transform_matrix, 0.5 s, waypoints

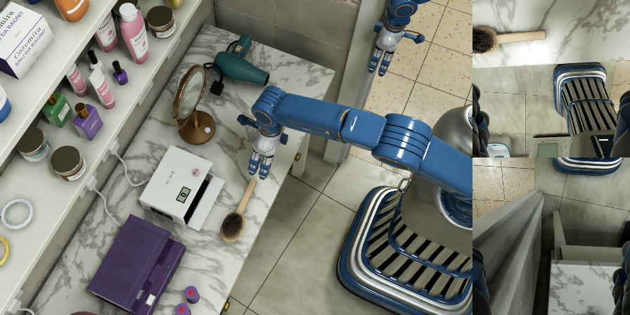R 385 -227 177, 0 0 -100, 0 100 0, 115, tips 0 -72 116, 15 70 117, -15 70 117. L 553 236 235, 0 0 -100, 0 -100 0, 115, tips 0 72 116, 15 -71 117, -15 -71 117. Camera 306 847 1577, 21 -37 -90, -90 -43 -3
right matrix: -1.000 0.000 -0.002 0.385 0.000 1.000 0.000 -0.227 0.002 0.000 -1.000 0.177; gripper: 0.115; thumb: 0.000 -0.072 0.116; index: 0.015 0.070 0.117; middle: -0.015 0.070 0.117
left matrix: 1.000 0.000 -0.001 0.553 0.000 -1.000 0.000 0.236 -0.001 0.000 -1.000 0.235; gripper: 0.115; thumb: 0.000 0.072 0.116; index: 0.015 -0.071 0.117; middle: -0.015 -0.071 0.117

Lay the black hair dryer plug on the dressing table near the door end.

right matrix: -1.000 -0.001 0.000 0.386 -0.001 1.000 0.000 -0.227 0.000 0.000 -1.000 0.093
left matrix: 1.000 0.000 0.000 0.553 0.000 -1.000 0.000 0.236 0.000 0.000 -1.000 0.151
